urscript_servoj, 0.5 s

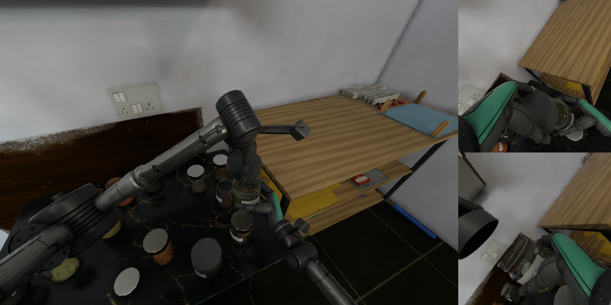R joints -7 24 -25 105 29 8 76, 473 -55 869, 45 89 0, 89 -45 1, 87, tips 15 -6 124, 21 96 125, 4 95 126, -13 96 122, -28 91 109. L joints 61 13 -57 110 27 -105 57, 467 -44 1006, -1 1 -100, -99 14 1, 86, tips 15 7 124, 21 -94 125, 4 -94 126, -13 -88 122, -28 -87 109. Torso joints 274. Base. Head 0 36. Camera 129 -1 1337, 76 0 -65, 0 -100 0
servoj([-0.1248, 0.4124, -0.4280, 1.8242, 0.5086, 0.1329, 1.3200]) # right
rq_move(24) # right
set_thumb([0.015, -0.006, 0.124]) # right
set_index([0.021, 0.096, 0.125]) # right
set_middle([0.004, 0.095, 0.126]) # right
set_ring([-0.013, 0.096, 0.122]) # right
set_little([-0.028, 0.091, 0.109]) # right
servoj([1.0725, 0.2301, -0.9917, 1.9204, 0.4724, -1.8247, 0.9929]) # left
rq_move(27) # left
set_thumb([0.015, 0.007, 0.124]) # left
set_index([0.021, -0.094, 0.125]) # left
set_middle([0.004, -0.094, 0.126]) # left
set_ring([-0.013, -0.088, 0.122]) # left
set_little([-0.028, -0.087, 0.109]) # left
set_torso([0.274])
set_base([0.000, 0.000, 0.0000])
set_head([-0.0009, 0.6197])

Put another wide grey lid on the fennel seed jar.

servoj([-0.1145, 0.4421, -0.4548, 1.8232, 0.5137, 0.1448, 1.3347]) # right
rq_move(65) # right
set_thumb([0.016, 0.040, 0.124]) # right
set_index([0.021, 0.065, 0.124]) # right
set_middle([0.004, 0.079, 0.124]) # right
set_ring([-0.012, 0.089, 0.123]) # right
set_little([-0.027, 0.090, 0.109]) # right
servoj([1.0701, 0.2137, -1.0055, 1.9092, 0.4536, -1.8231, 1.0101]) # left
rq_move(67) # left
set_thumb([0.016, -0.037, 0.125]) # left
set_index([0.020, -0.059, 0.122]) # left
set_middle([0.006, -0.077, 0.124]) # left
set_ring([-0.012, -0.083, 0.122]) # left
set_base([0.000, 0.000, -0.0003])
